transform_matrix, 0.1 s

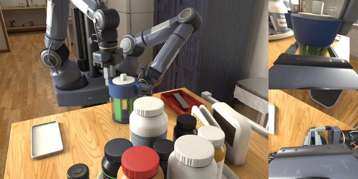R 427 -37 131, 0 -1 -100, -49 87 -1, 11. L 485 -5 64, 57 -81 -12, -82 -57 0, 99. Base. Camera 1164 -245 443, -84 35 -41, 39 92 -2
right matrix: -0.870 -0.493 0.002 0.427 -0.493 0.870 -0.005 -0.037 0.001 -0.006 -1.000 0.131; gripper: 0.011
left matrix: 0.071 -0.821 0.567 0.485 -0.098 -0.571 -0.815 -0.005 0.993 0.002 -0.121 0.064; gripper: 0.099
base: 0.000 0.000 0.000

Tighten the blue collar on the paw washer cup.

right matrix: -0.868 -0.497 0.001 0.426 -0.497 0.868 -0.003 -0.036 0.001 -0.003 -1.000 0.131; gripper: 0.000
left matrix: 0.073 -0.810 0.582 0.488 -0.096 -0.586 -0.804 -0.004 0.993 0.003 -0.120 0.064; gripper: 0.110
